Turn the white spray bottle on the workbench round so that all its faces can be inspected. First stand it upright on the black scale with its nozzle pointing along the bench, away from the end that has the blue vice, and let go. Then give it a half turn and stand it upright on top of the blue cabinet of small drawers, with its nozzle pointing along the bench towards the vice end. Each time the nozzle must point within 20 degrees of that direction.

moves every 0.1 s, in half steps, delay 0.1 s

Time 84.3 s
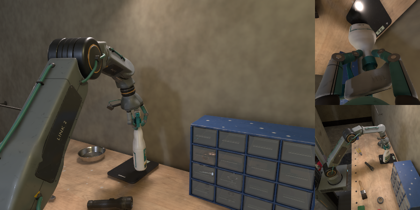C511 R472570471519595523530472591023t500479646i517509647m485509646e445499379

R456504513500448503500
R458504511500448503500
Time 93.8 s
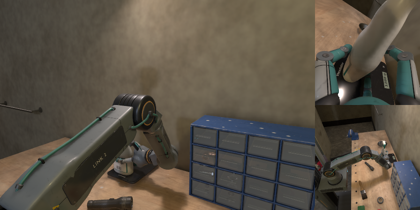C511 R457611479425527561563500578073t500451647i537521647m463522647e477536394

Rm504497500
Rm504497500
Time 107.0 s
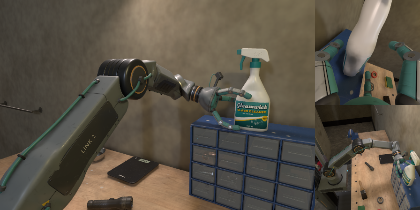C511 R564541418584525451448510415114t500432647i555532647m445533646e472512381

R398454557
R408456550
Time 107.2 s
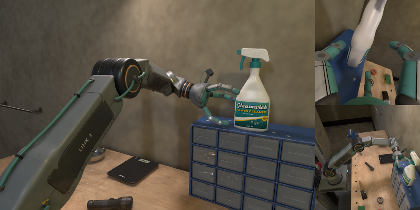C511 R555538423584525452448510415112t500436647i555532647m445532646e468512383

R427462537
R448472527
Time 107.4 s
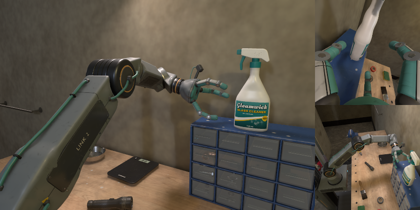C511 R546533428584525452448510415112t500436647i555532647m445532646e462512386

R470482513
hold
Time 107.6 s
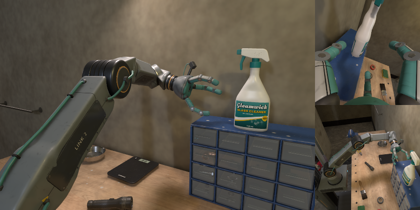C511 R542531430584525452448510415112t500436647i555532647m445532646e461513387

hold
hold
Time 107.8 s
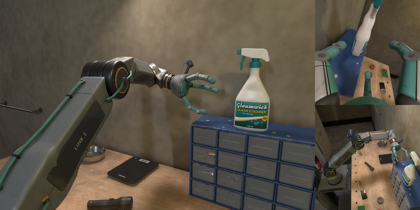C511 R541531431584525452448510415112t500436647i555532647m445532646e460513388

hold
hold
R501500499
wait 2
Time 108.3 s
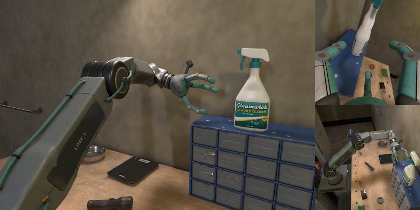C511 R541531431584525451448510415112t500436647i555532647m445532646e460513388

R501500496
hold
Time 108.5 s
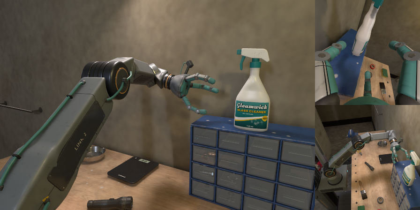C511 R541531431584525451448510415112t500436647i555532647m445532646e460513388

hold
R500498497
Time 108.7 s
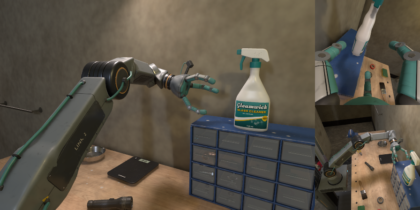C511 R541531431584525451448510415112t500436647i555532647m445532646e460513388

hold
hold
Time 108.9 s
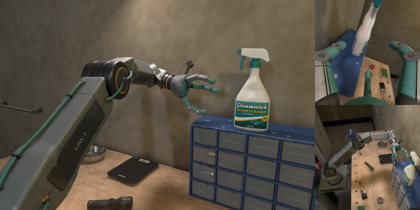C511 R541531431584525451448510415112t500436647i555532647m445532646e460513388

hold
hold
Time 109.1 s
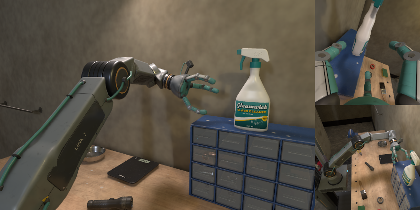C511 R541531431584525451448510415112t500436647i555532647m445532646e460513388

done
